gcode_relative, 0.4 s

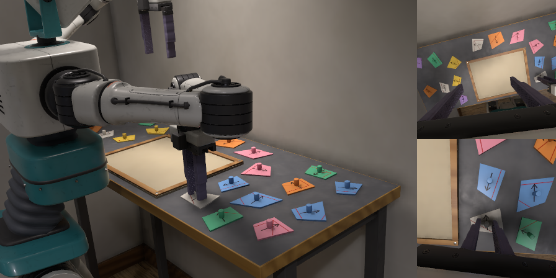R 299 -224 19, 0 1 -100, 0 -100 -1, 31. L 422 128 311, 0 0 -100, 0 -100 0, 128. Base. Camera -228 -1142 515, 50 80 -33, 83 -55 -8

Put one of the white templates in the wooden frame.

T1 G91 G1 X0.0 Y0.0 Z0.0 A0.0 B0.0 C0.0 S0.0
T2 G91 G1 X0.0 Y0.0 Z0.0 A0.0 B0.0 C0.0 S63.4
